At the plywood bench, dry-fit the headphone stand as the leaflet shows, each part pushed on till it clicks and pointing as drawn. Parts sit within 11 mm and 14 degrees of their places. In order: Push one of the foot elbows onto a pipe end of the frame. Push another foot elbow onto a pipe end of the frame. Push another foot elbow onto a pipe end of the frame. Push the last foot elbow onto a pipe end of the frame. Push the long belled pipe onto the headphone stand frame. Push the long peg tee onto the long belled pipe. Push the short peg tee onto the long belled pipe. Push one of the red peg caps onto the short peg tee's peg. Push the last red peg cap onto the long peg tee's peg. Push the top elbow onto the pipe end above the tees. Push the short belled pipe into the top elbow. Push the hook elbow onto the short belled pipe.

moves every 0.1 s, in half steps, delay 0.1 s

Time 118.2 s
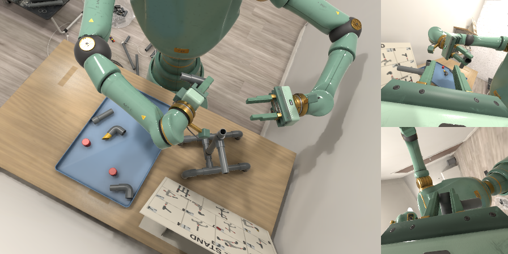C568 R535654347559520578468595501025e451641357 L561653328401500486486500599042e648645400

R530472461541550540500e466490503
R526478458541550540500e467482501
R523482454541550540500
R520488451541550540500
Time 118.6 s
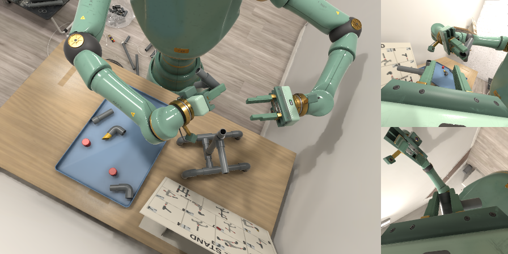C568 R541648339579519559450575543025e445638357 L561653328401500486486500599042e648645400

R517494447539550541500
R515500446540550543500
R510504443539550541500
R508508441539550541500
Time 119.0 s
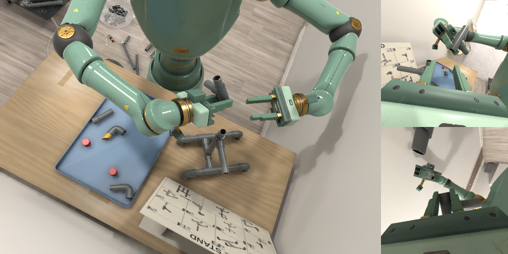C568 R544647329588528539453546575025e443633357 L561653328401500486486500599042e648645400

R506514441539548541500
R503522446534542536500
R500530455527534529500
R498536474516520519500
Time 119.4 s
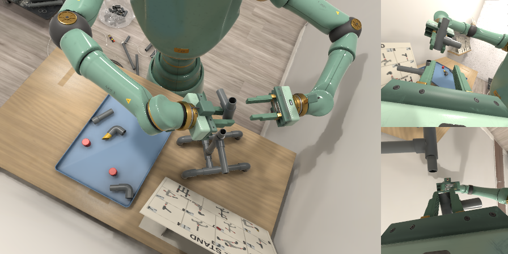C568 R546651316587546517477507597025e447622357 L561653328401500486486500599042e648645400

R497538488506510509500
R499530496
R498516500
hold
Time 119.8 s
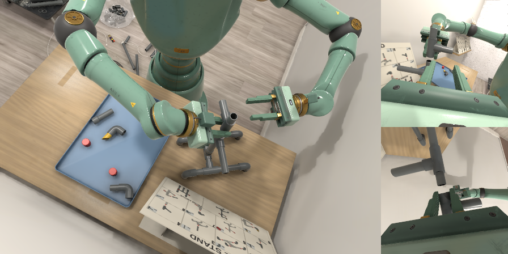C568 R545658313585551514484500599025e448623356 L561653328401500486486500599042e648645400

hold
hold
R500508500502502500500
R502516500502504500500
R502518500
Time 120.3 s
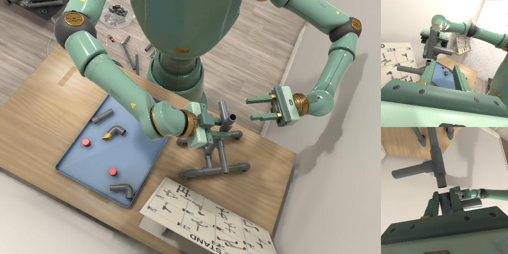C568 R545659313585551513485500599025e447625356 L561653328401500486486500599042e648645400

R500514500
R500510500
R498508500
R498504502
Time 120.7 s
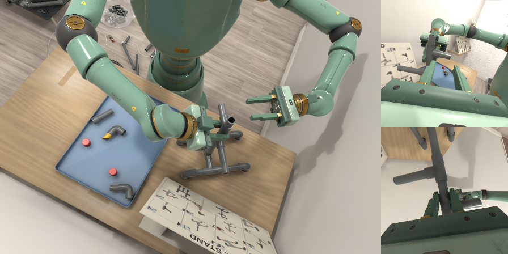C568 R546662312585550513486500599025e447626356 L561653328401500486486500599042e648645400

hold
hold
hold
R500506500
R500514500
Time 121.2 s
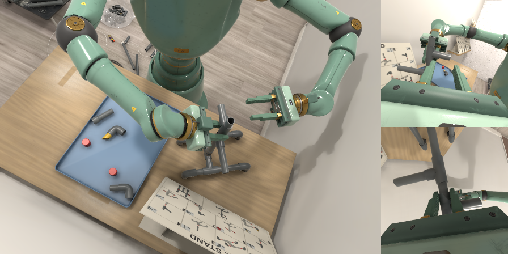C568 R545663312585551512486500599025e447627356 L561653328401500486486500599042e648645400

R500516502
R500514502
R500514502500500502500
R502518502
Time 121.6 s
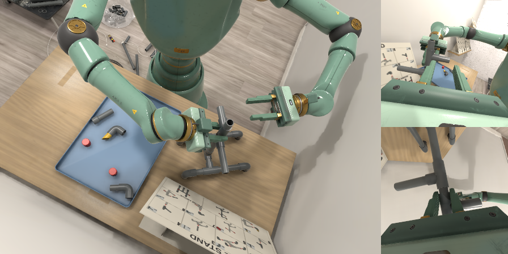C568 R546666312585550513486500599025e448628356 L561653328401500486486500599042e648645400

R502522502499500504500
R504526501499500506500
hold
hold
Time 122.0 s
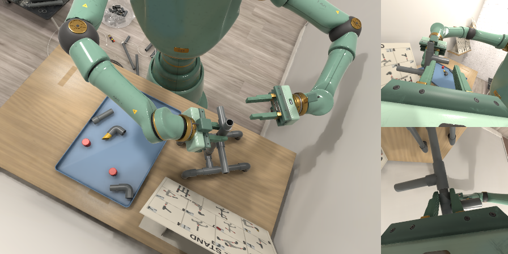C568 R546667313585550512486500599025e448629356 L561653328401500486486500599042e648645400

R500512500500500502500
R498502500500500500500
R498494500
R500490500
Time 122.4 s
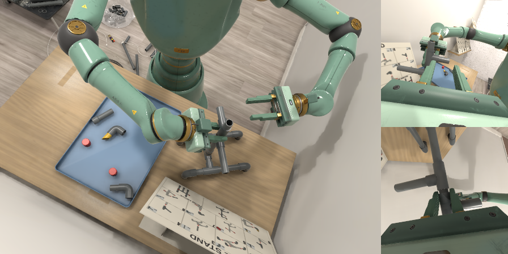C568 R545667313586550513486500599025e447629356 L561653328401500486486500599042e648645400

R500490500500500500500
R500492502
R498494502
hold
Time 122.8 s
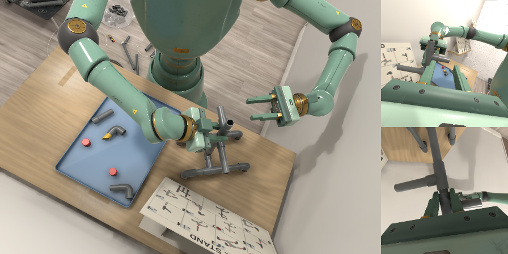C568 R546666312585551513486500599025e448628356 L561653328401500486486500599042e648645400

hold
hold
R500504500
R500510500500500500521
hold
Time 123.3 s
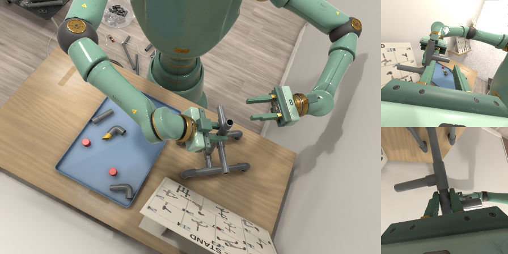C568 R545666312585551513486500599025e448628356 L561653328401500486486500599042e648645400

R498502502
hold
hold
R490496500
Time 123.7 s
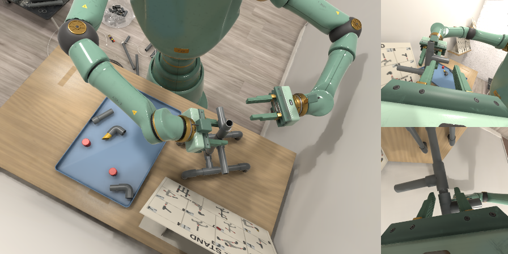C568 R545667312585551513486500599046e448629356 L561653328401500486486500599042e648645400

R477490499
R460482494
R447478493500500500504 L498498500500500500514
R450486494494494501500 L496496499
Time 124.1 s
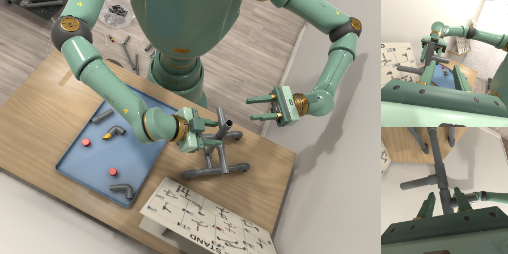C568 R538664311585551512486500599050e442627357 L561653328401500486486500599047e648645400

R454500496484488501500 L492494493
R447520493470476502500 L486490481
R435538492454466506500 L477488470500500502500
R426550489446460507500 L474502463
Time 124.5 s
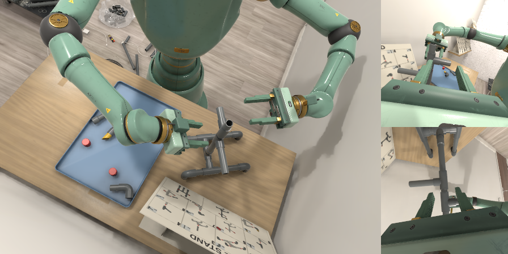C568 R528666310583554514473515595050e438627358 L559652325401500486486500599056e647645397

R422552490442456508500 L474522463
R420552491440454507500 L476548466
R422552490440454507500 L482564471502498502500
R422552488440454507500 L485562479
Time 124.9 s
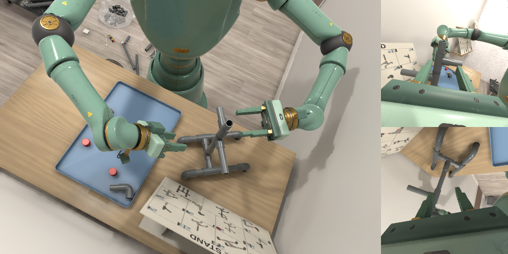C568 R511677308575565514445549568050e432630360 L553658317401499487487500599056e641650390

R420552489438454507500 L491550488
R420552489438456507500 L497530495
R422550488440456507500
R421550486441456509500
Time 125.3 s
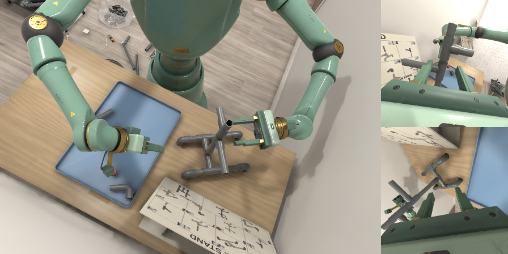C568 R494689305568573507427565519050e424633363 L552667314401498486486499599056e637655387

R421550486441456509500e460514523
R421548486440454507500e460516525
R419550487440454507500
R419550487438456507500
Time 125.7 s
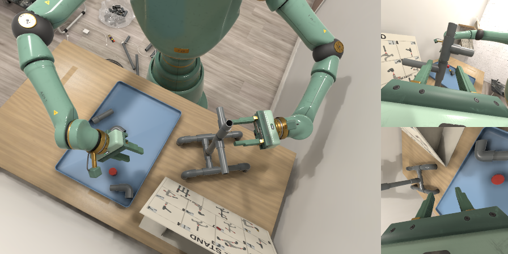C568 R475701302562578494427555459050e413639369 L552667314401499486486499599056e637655387

R424548488440456507500
R422548488440456507500
R424548488440456507500
R428544489444460506500
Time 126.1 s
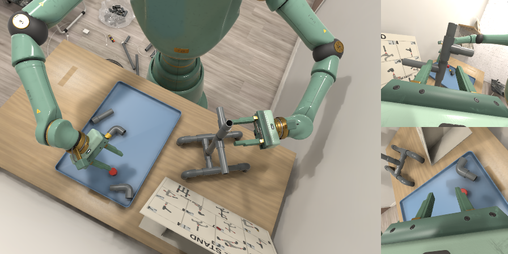C568 R461710299562576482442529424050e408645374 L552667314401499486486499599056e637655387

R439538491452464506500
R458526493466476505500
R481512496482488502500
R492504500
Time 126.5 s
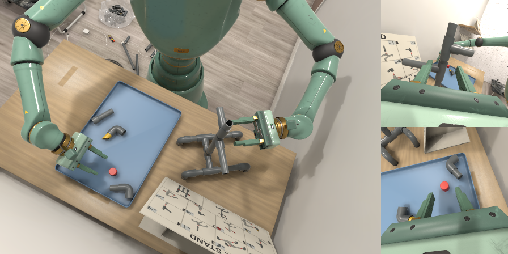C568 R449717298565571474462501408050e405653379 L552667314401499486486499599056e637655387

R498500500498498500500
hold
hold
R506506501 L490498500500502500496e496494493
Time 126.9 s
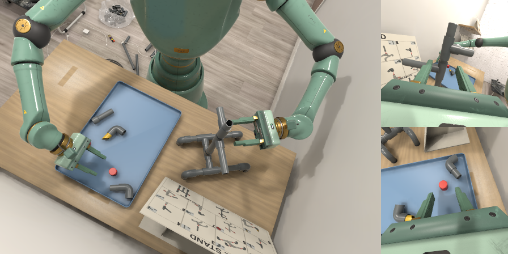C568 R449718297565571474463500407050e405653379 L552667314401499486486499599056e637655387

R514516499 L477496497
R525530495500502500500 L459496492500500498500
R533540493 L449496491
R537542490 L447496491
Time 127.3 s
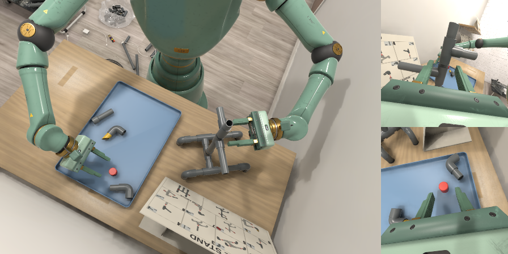C568 R453722297565571474462500407050e408655378 L546667313401499487487499599052e635655384

R532534489 L456498493
R523524493 L471498498
R514512497 L485498499
R504504499 L496498501
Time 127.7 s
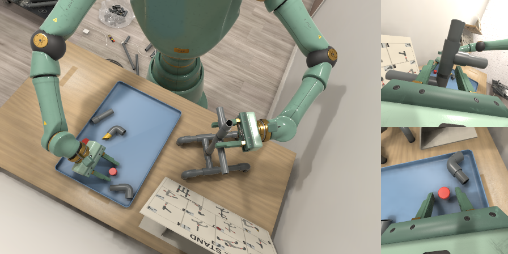C568 R459729295565571473462500407050e415660375 L537667312401499486486499599052e631657380

hold
hold
R500498500500500500460 L500500502500500500460
R500498500500500500460 L500500502500500500460
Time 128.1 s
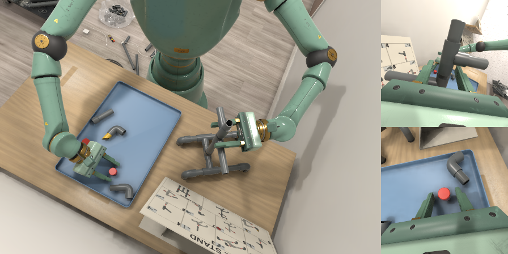C568 R459729294565571473462500407036e415660375 L537667312401499486486499599040e631657380

R500498502500500500464 L500498500500500500460
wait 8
L500496502
hold
hold
hold
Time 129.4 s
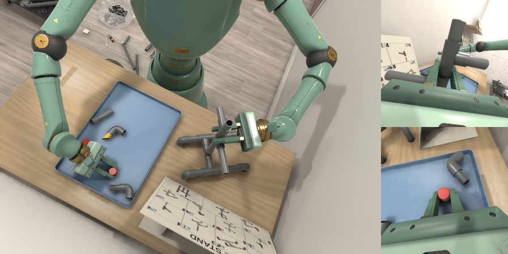C568 R459729294565571473462500407026e415660375 L537667312401499486486499599025e631657380

R500486500 L498490502
R500470500 L498480502
R498448502 L498464500
R501430504 L494450499500500498500
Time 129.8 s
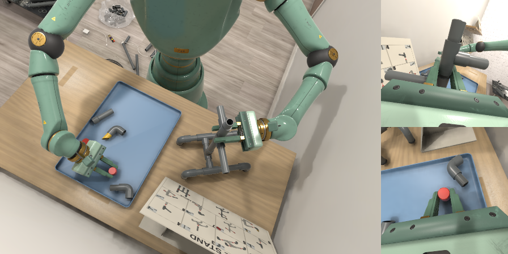C568 R459725294565572473462500408026e414658375 L537664312401500486486499599025e631656380

R510422508494496501500 L479446490503500493500
R522422516484492503500 L461454480508498490500
R540420524470484504500 L442462470511496485500e469448453
R559412534457478507500e455456530 L431464464513496483500e458438446
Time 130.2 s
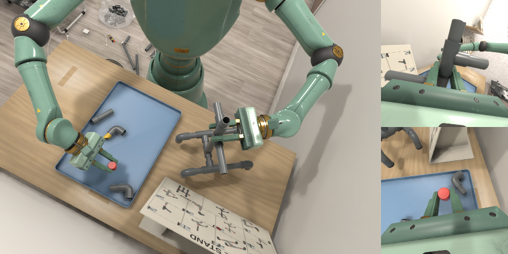C568 R464707297564570468468487406026e403648379 L529654308401507486485494599025e628647373

R569406542451476511500 L435470465512494481500
R574400548447474511500 L442474470511494483500
R574402548447472509500 L463482481506496489500
R576400549447472509500 L481490490503498493500
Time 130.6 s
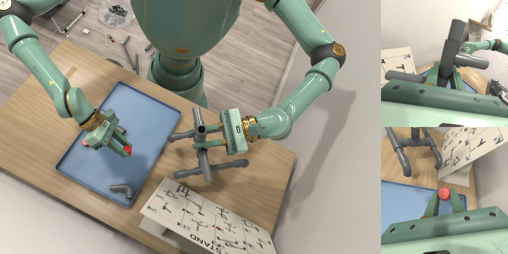C568 R477689305565562456485455412026e397640383 L518649301403518484482489598025e620638365

R576402549447474509500 L495496497
R578400549447474509500
R578398549445472512500 L500498502502500500500
R574400549445472512500
